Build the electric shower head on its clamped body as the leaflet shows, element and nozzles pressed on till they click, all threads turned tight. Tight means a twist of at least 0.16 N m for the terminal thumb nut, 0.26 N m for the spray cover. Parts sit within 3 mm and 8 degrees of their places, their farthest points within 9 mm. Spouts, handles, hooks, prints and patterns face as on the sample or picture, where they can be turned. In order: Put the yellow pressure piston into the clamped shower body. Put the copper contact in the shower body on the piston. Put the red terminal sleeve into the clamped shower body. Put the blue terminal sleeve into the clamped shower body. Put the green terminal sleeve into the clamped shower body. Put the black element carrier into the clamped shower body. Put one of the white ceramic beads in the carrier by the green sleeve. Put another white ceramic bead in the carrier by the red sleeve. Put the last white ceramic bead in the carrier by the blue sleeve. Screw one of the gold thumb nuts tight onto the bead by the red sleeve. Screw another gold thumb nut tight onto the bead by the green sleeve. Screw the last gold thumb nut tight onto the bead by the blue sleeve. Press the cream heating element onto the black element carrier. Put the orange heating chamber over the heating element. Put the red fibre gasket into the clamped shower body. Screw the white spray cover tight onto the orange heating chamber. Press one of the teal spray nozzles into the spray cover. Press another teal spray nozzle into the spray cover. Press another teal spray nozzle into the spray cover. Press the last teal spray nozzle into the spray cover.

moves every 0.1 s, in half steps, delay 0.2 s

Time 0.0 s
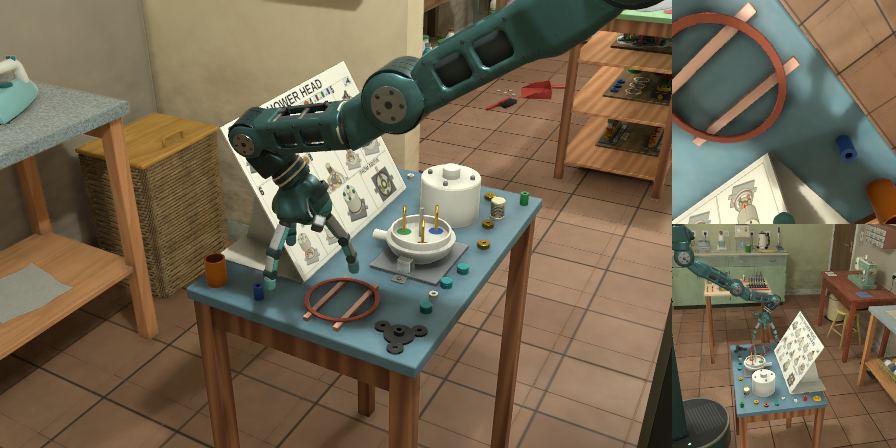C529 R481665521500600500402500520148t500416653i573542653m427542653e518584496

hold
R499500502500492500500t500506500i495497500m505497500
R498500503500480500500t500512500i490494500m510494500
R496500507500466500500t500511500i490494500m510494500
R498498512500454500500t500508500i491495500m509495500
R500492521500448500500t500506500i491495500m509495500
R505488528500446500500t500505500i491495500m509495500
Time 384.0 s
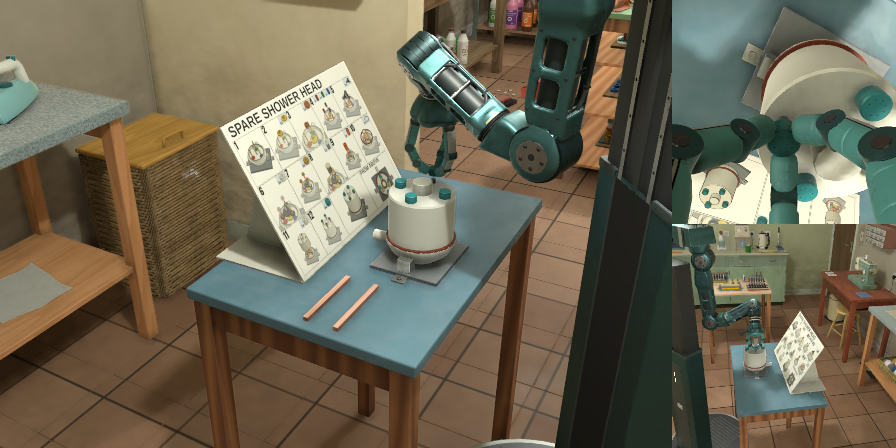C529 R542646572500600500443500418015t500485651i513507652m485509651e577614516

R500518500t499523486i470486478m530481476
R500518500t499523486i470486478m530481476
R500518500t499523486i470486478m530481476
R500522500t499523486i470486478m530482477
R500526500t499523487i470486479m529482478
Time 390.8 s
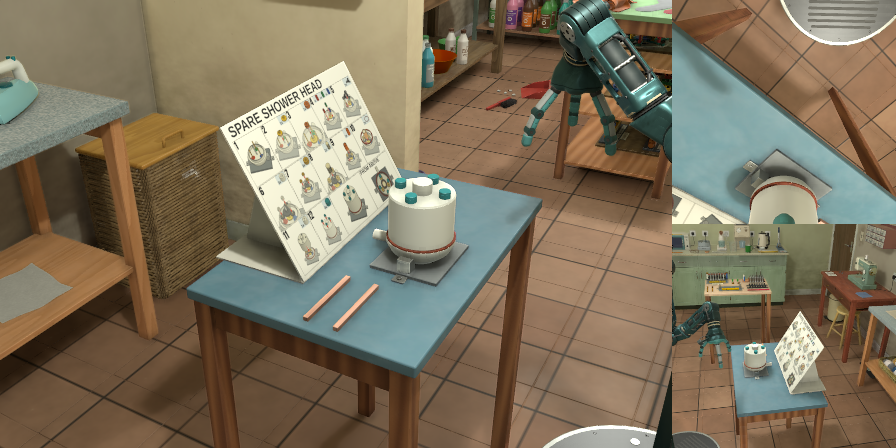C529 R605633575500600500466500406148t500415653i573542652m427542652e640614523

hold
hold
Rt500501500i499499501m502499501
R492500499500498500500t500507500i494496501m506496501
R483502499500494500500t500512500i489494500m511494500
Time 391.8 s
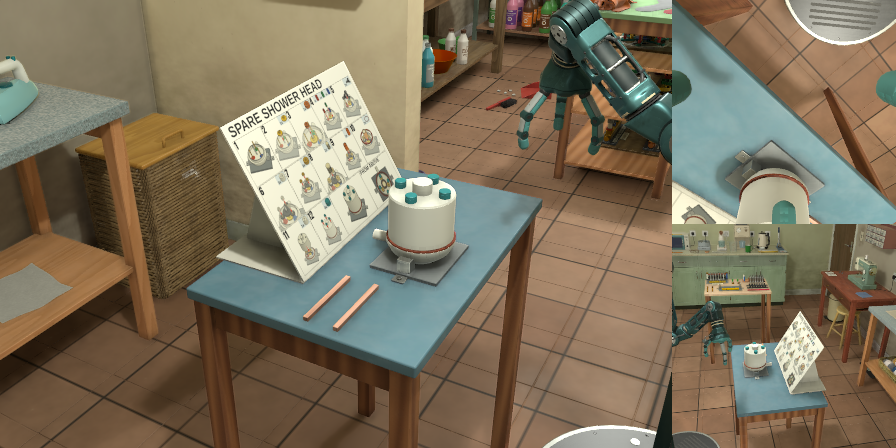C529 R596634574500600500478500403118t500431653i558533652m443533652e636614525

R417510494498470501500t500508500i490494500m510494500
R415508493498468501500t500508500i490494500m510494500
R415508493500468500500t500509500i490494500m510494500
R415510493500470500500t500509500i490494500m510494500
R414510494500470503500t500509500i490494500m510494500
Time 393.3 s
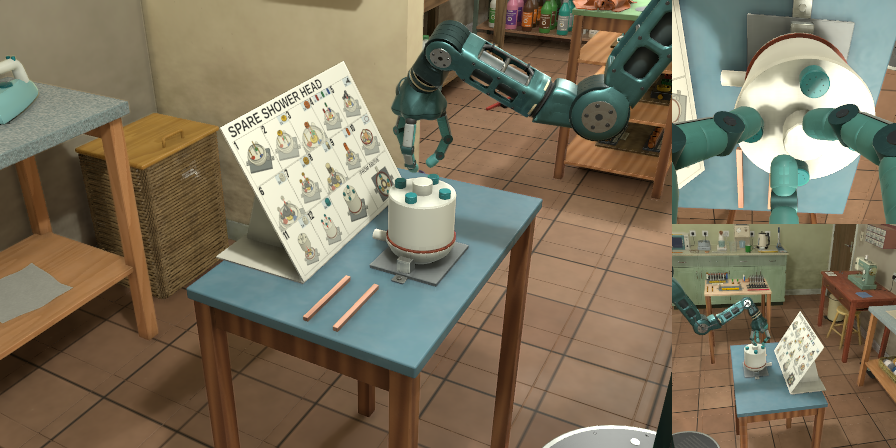C529 R530642569501600500558500418025t500475651i517510650m484509650e600604536

R483514499498490501500
R496516501
hold
hold
R500500500
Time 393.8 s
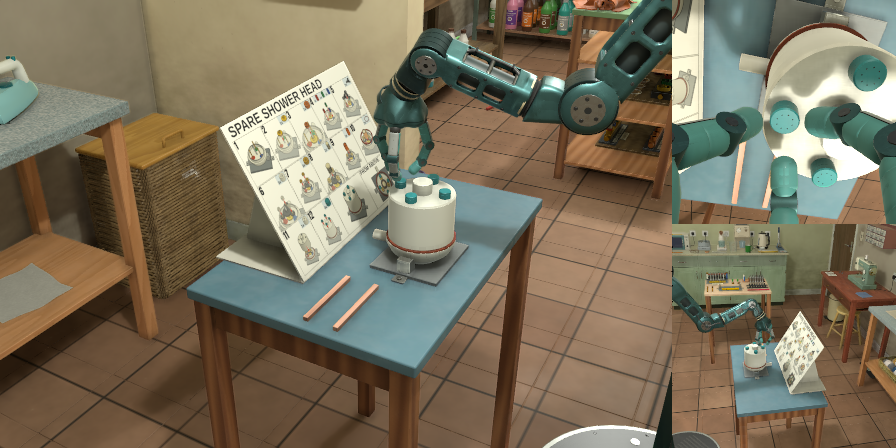C529 R525645569500600500565499424031t500476652i521512653m479512653e598603536

hold
R500502500
R500512500
R502522499
R502526499
R500524500
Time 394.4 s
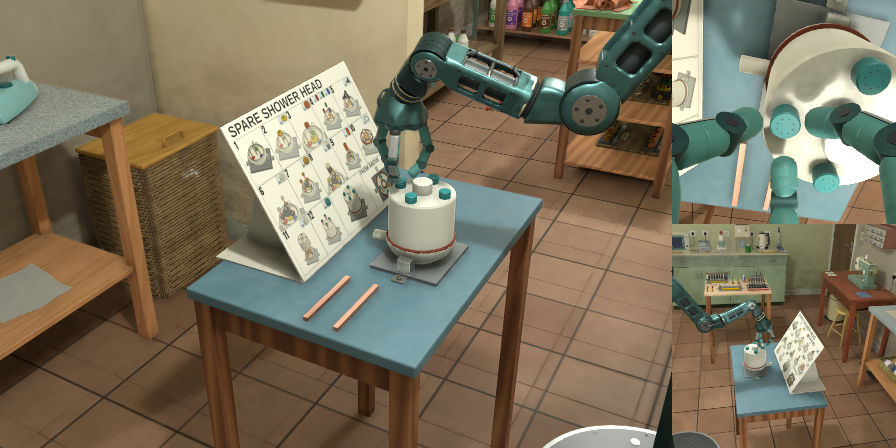C529 R525647569500600500565500424031t500476652i521512653m479512653e598603536

R500514500
hold
hold
Rt500505500i495497500m505497500
hold
Rt500505500i495497500m505497500
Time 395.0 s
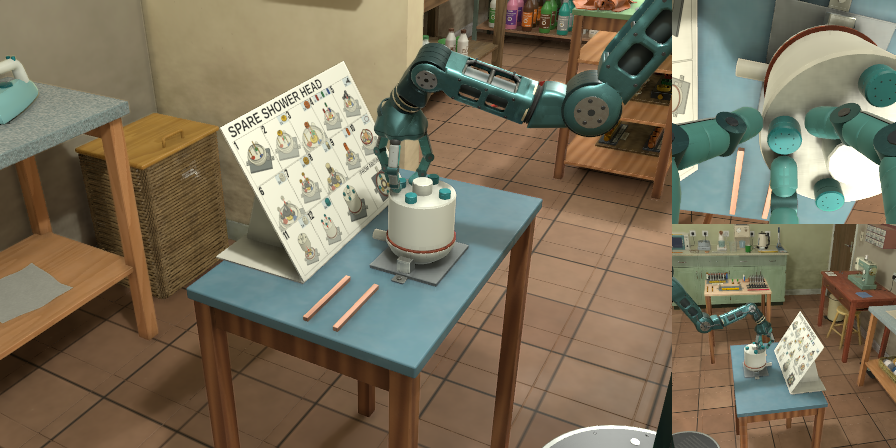C529 R525650569500600500565500424031t500476652i521512653m479512653e599603536

Rt500505500i495497500m505497500
Rt500505500i495497500m505497500
Rt500499500i499499500m505497500
Rt500512494i485491491m515492491
Rt500523486i471483479m528484479
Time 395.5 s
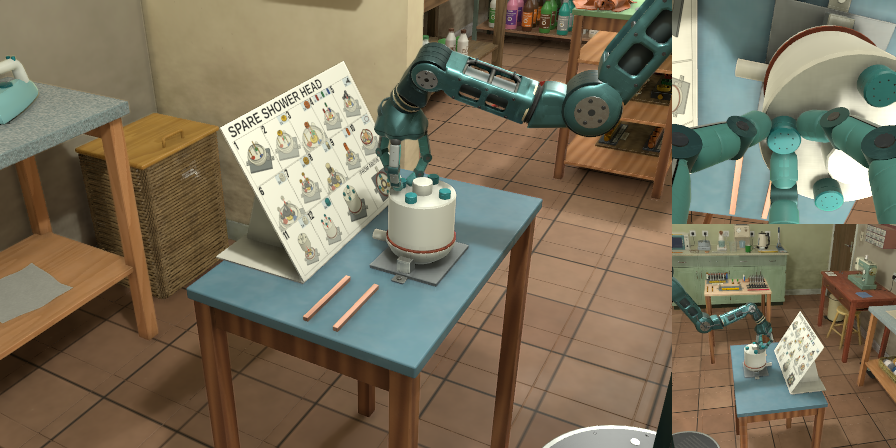C529 R526650569500600500565500424019t500482653i516509654m485508654e599603536

Rt500531479i463478467m536479467
Rt500530480i464479468m535480469
Rt500529482i464479469
Rm534480470
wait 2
R500500500501486502500
R500500500501472502500
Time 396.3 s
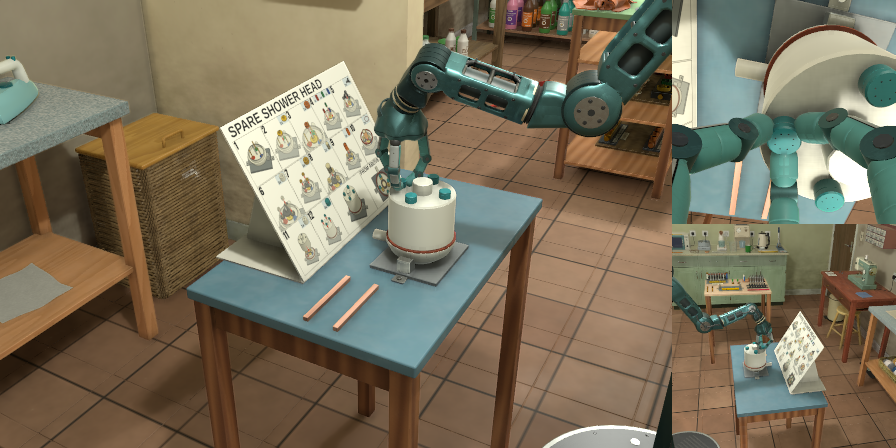C529 R525651569500600500565500424015t500484651i514508652m488507652e599603536

R498500501500466500500
R498500501500468500500
R498500501500480500500
hold
hold
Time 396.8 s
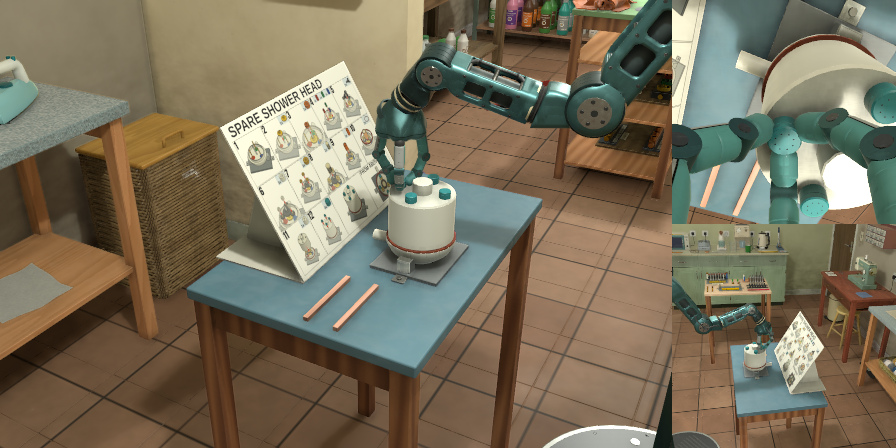C529 R526651569500600500581500441015t500484651i514508652m488507652e601604537

R498498501
R498496501
hold
hold
Rt500515492i480488487m520489487
Rt500499500i499500500m501500500
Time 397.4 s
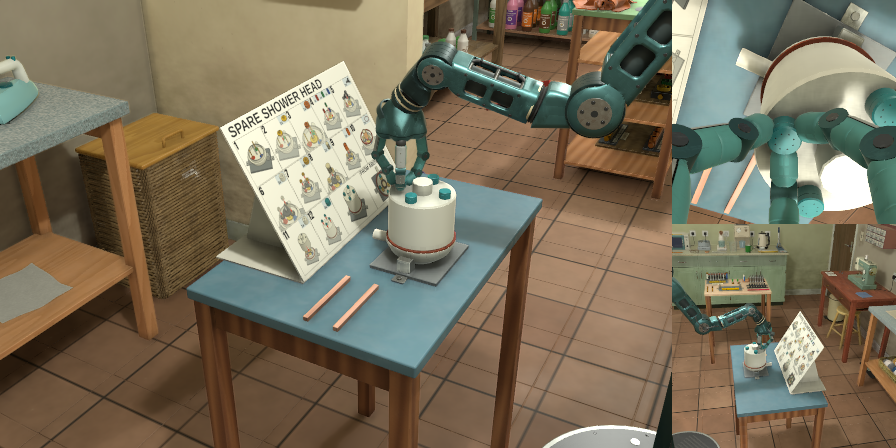C529 R526651569500600500581500442015t500484651i515508652m487507652e601604537

R498492501i501500500m499500500
R498484501t500499500i501500500m499500500
R500474500t500499499i501500499m499500499
R500468500t500497500i501501499m499501499
R502478499t500495501i505503500m494504500
hold
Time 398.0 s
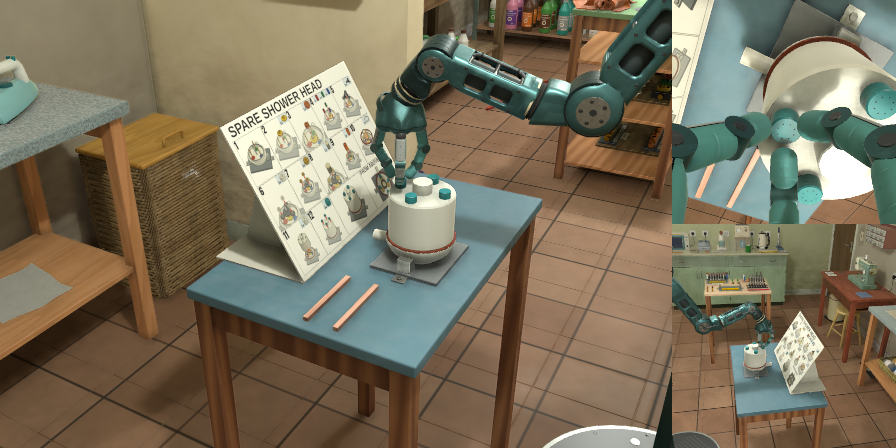C529 R525646569500600500581500442020t500481651i517510652m485509652e600604537

hold
Rt500498500
R500500500t500497500i502501500m498501500
R500492500t500492500i506504500m493504500
R501482502t500487500i511506500m489507500
R508474506t500484500i514508500m485508500
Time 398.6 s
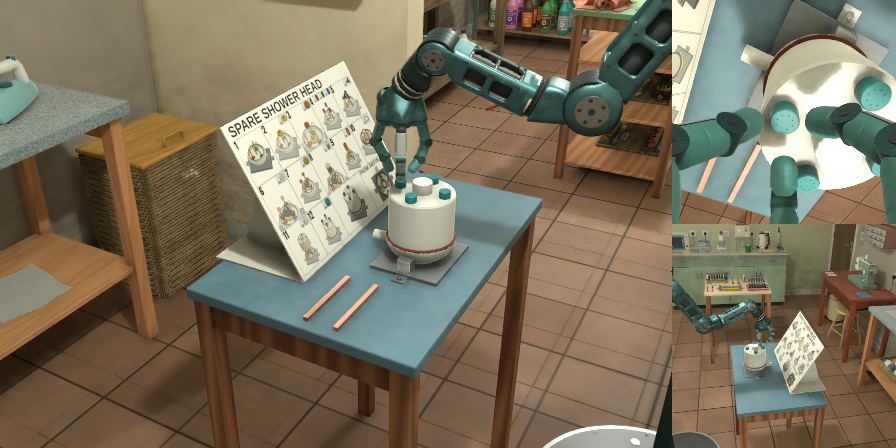C529 R526644569500600500581500442033t500475652i522513653m479512653e600603537

R517468511t500483500i515509500m484509500
R526466515t500483500i516509500m484509500
R528464518t500483500i516509500m484509500
R523472515t500483500i516509500m484509500
R513480510t500483500i516509500m484509500
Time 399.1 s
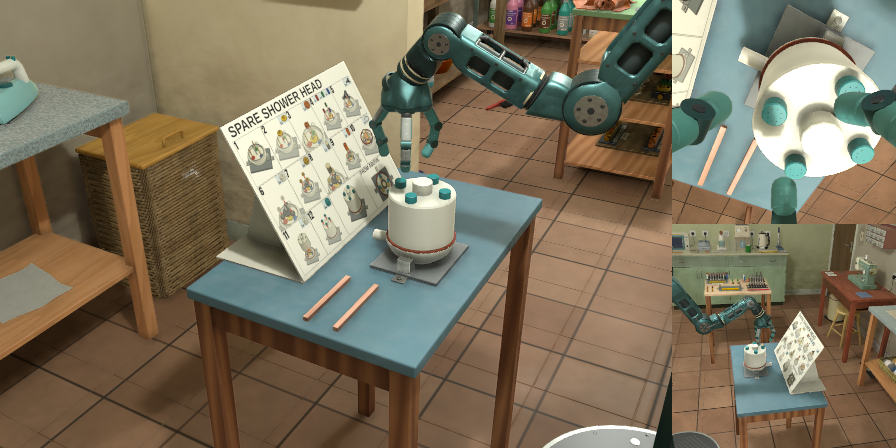C529 R530637571500600500581500442083t500449653i543525653m457525653e601604539

R507490505t500483500i516509500m484509500
Rt500483499i515509499m485509499
Rt500487500i512507499m488507499
Rt500492500
hold
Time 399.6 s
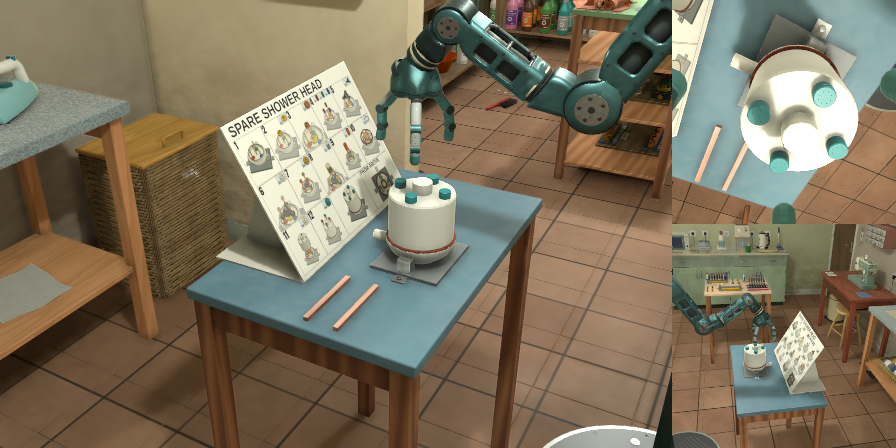C529 R532633573500600500581500442140t500421652i568539653m432539653e601604539

hold
hold
hold
hold
hold
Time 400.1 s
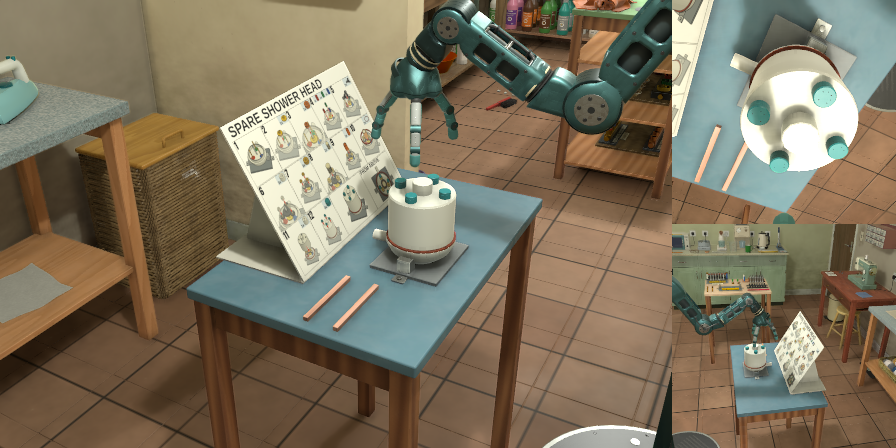C529 R532633573500600500581500442148t500416653i573542652m427542652e601604539

hold
hold
hold
hold
hold
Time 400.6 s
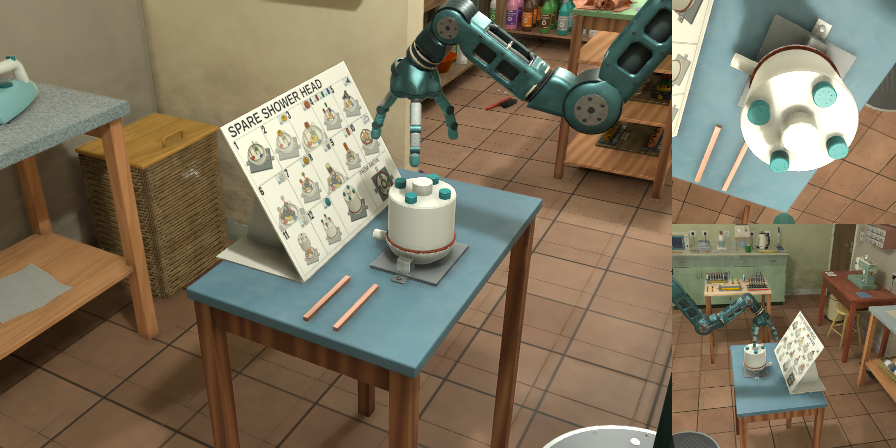C529 R532633573500600500581500442148t500416653i573542652m427542652e601604539

hold
hold
hold
hold
hold
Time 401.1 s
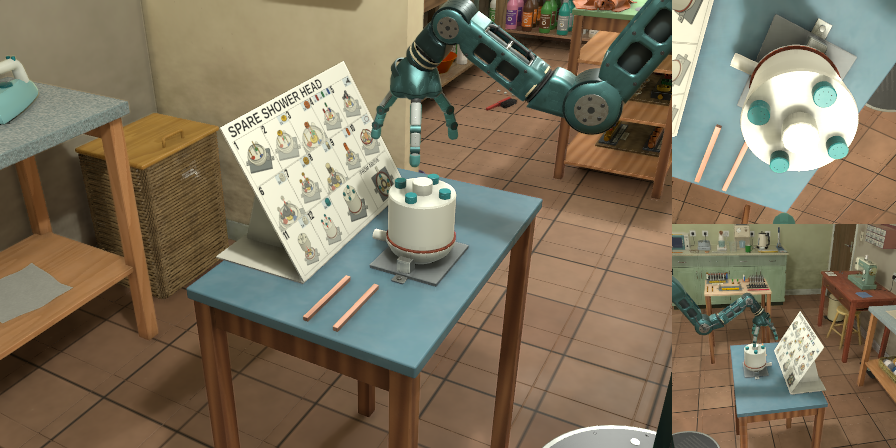C529 R532633573500600500581500442148t500416653i573542652m427542652e601604539

done
